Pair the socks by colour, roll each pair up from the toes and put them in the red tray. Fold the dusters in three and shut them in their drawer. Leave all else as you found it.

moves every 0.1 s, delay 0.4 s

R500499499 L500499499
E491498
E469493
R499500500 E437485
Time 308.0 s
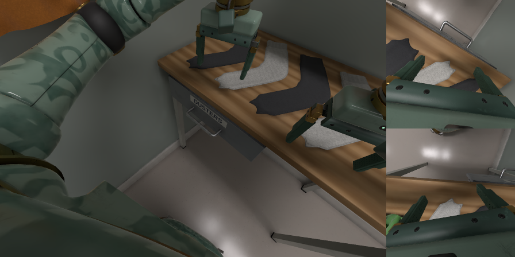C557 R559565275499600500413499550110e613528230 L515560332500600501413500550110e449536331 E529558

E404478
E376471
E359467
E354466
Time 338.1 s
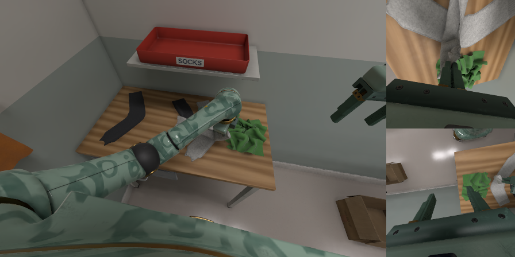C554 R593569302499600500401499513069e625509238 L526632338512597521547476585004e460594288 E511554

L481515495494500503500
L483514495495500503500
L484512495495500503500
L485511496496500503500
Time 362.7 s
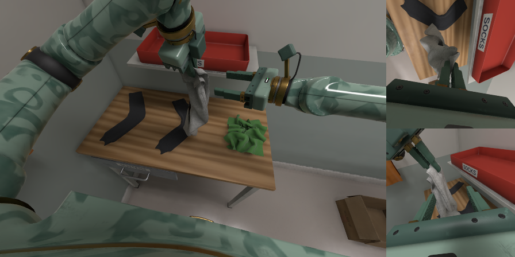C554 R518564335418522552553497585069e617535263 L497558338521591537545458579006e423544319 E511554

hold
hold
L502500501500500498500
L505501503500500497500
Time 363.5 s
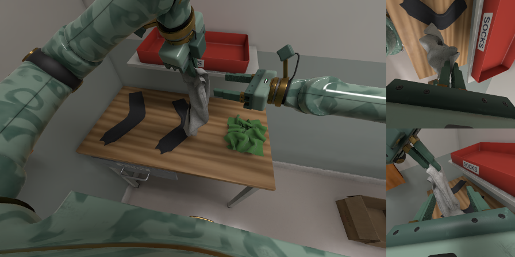C554 R518564335418523552553500585069e617536263 L498559339523590536544457579006e423546319 E511554

L515502504499501492500
L515501503500501491500
L515500501500501492500
L514499499499501493500
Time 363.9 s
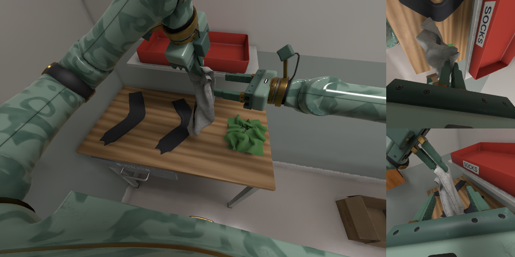C554 R518564334418523552553500585069e617536263 L503560341532588534541455579006e428554318 E511554

L513499497
L512499495500500498500e511504500
L512499494e512502500
L512498493
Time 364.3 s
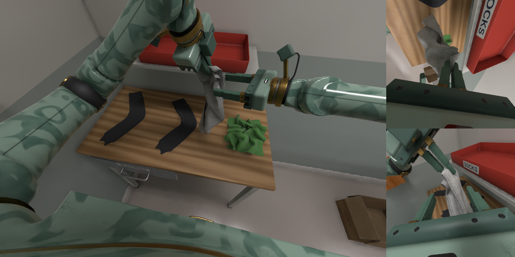C554 R518564334418523552553500585069e617536263 L509560342542585532537452579006e432560316 E511554

L511497491
L511498490
L510497489
L509497490
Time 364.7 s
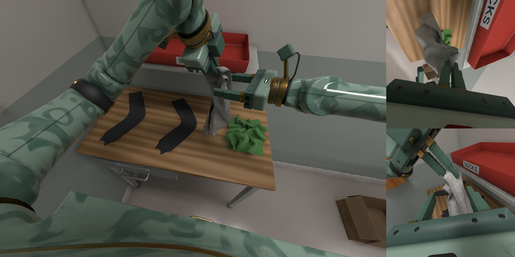C554 R518564334418523552553500585069e617535263 L514560340543584532536451579006e436561316 E511554

L506498491
L504498493
L502498496
hold
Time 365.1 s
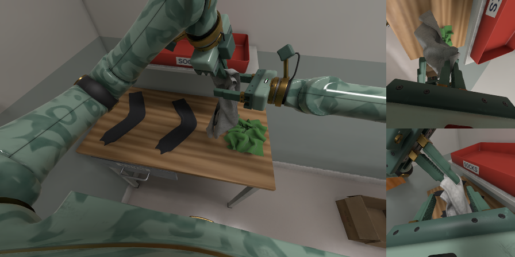C554 R518564334418523552553500585069e617535263 L519559336543584532536451579006e439559317 E511554

hold
hold
hold
hold
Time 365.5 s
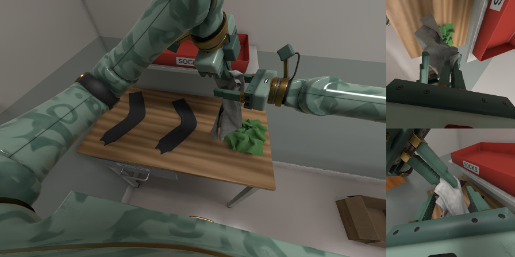C554 R518564334418523552553500585069e617535263 L520558334543584532536451579006e440558317 E511554

hold
hold
hold
hold
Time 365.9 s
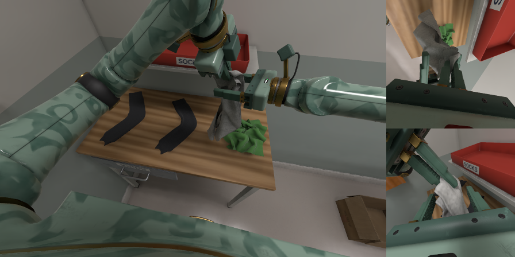C554 R518564334418523552553500585069e617535263 L520558334543584532536451579006e440558317 E511554

hold
hold
hold
hold
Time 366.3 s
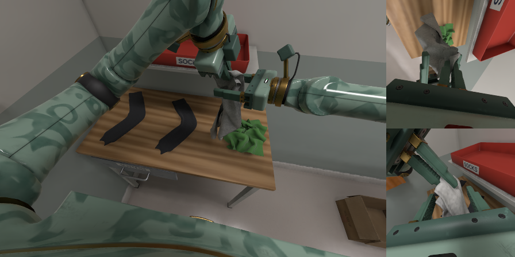C554 R518564334418523552553500585069e617535263 L520559334543584532536451579006e440558317 E511554

hold
hold
hold
hold
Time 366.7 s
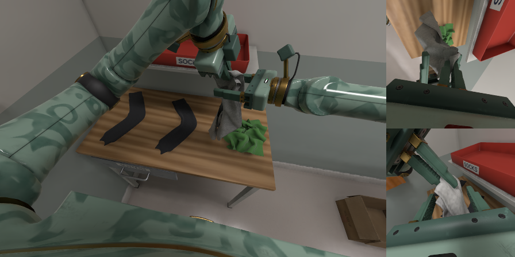C554 R518564334418523552553500585069e617535263 L520559334543584532536451579006e440558317 E511554

hold
hold
R499500500500500500497
hold
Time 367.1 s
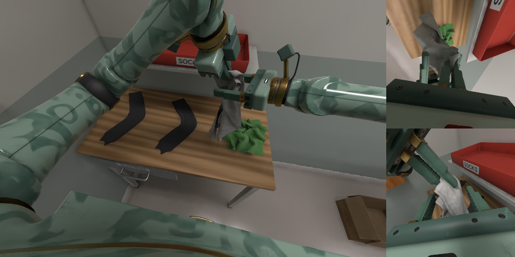C554 R518564334418523552553500585069e617535263 L520559334543584532536451579006e440558317 E511554

hold
R500499499500501500497
hold
R500499499500500500497
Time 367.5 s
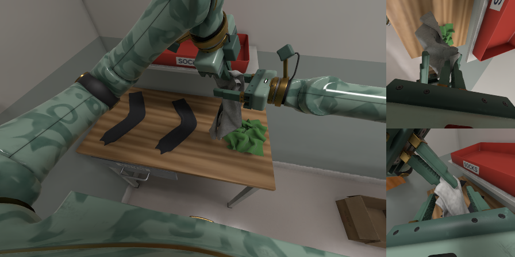C554 R517564335418523552553500585066e617535263 L520559334543584532536451579006e440558317 E511554

hold
R500500500500500500497
hold
hold
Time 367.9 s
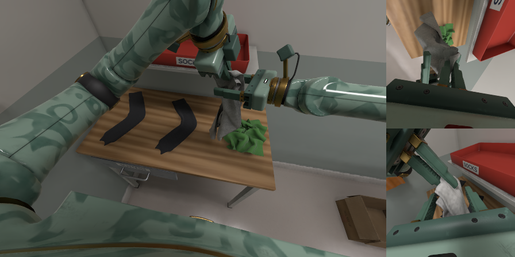C554 R517564334418523552554500584060e617534263 L520558334543584532536451579006e440558317 E511554

R500499499500500500497
hold
R500500499500500500497
hold
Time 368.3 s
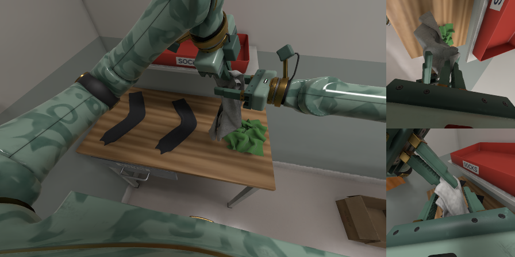C554 R517564335418523552554500584057e617535263 L520559334543584532536451579006e440558317 E511554

R500500500500500500497
hold
R500499500500500500497
hold
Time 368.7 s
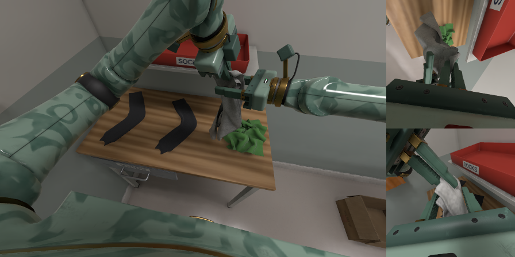C554 R517564334418523552554500584051e617535263 L520559334543584532536451579006e440558317 E511554

R500499499500500500497
hold
hold
R499500500500500500497
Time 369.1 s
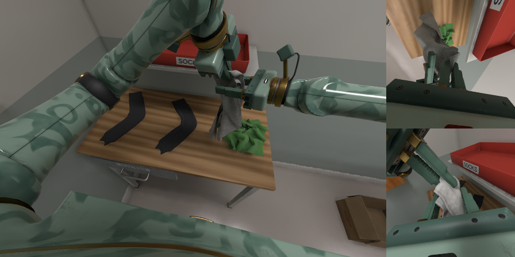C554 R517564335418523552554500584045e617535263 L520559334543584532536451579006e440558317 E511554

hold
R500500499500500500497
hold
R500499499500500500497
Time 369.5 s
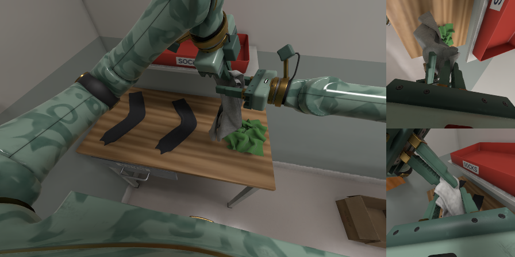C554 R517564335418523552554500584039e617535263 L520558334543584532536451579006e440558317 E511554

hold
R499499500500500500497
hold
hold
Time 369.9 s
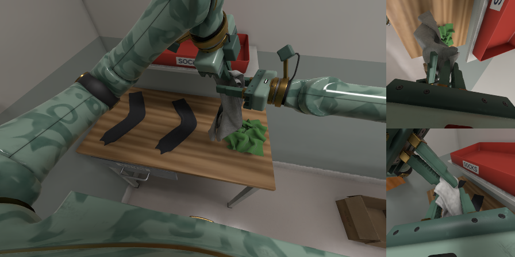C554 R518564334418523552554500584033e617535263 L520558334543584532536451579006e440558317 E511554

R500500499500500500497
hold
R500500499500500500497
hold
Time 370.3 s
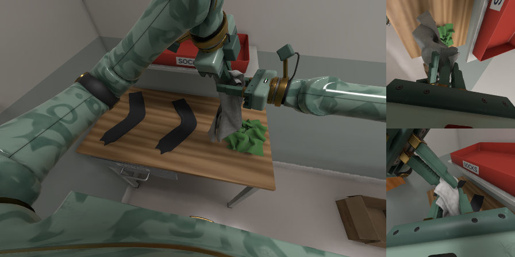C554 R517564335418523552554500584030e617534263 L520558334543584532536451579006e440558317 E511554

R500499499501500500497
hold
R500499499500500500497
hold
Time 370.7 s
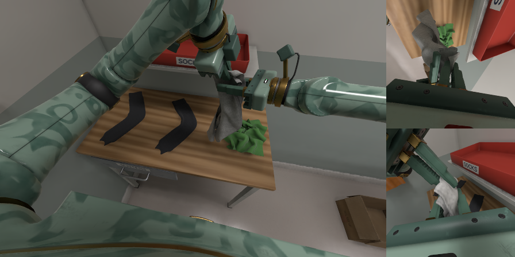C554 R517564334418523552554501584024e617535263 L520558334543584532536451579006e440558317 E511554

R499500500500499500497
hold
R500499499500500500497
R500499499
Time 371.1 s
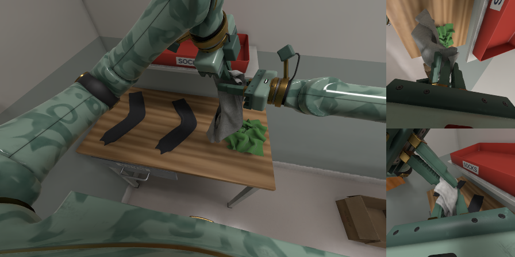C554 R518564334418522553554500584018e617535263 L520558334543584532536451579006e440558317 E511554

R499499499500500500497
hold
hold
R500499499500500500497
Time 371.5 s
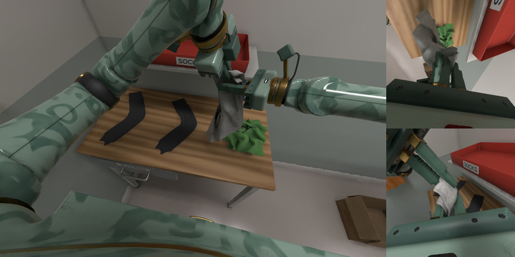C554 R518564334418523552554500584013e617535263 L520558334543584532536451579006e440558317 E511554

hold
hold
hold
hold
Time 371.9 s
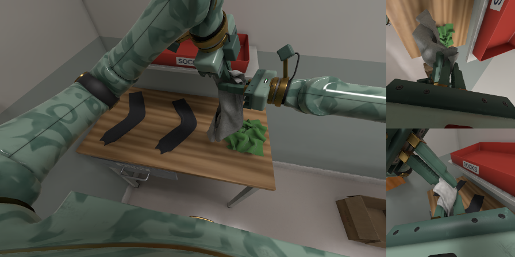C554 R518564335418523552554500584008e617535263 L520558334543584532537451579006e440558317 E511554

hold
hold
hold
hold
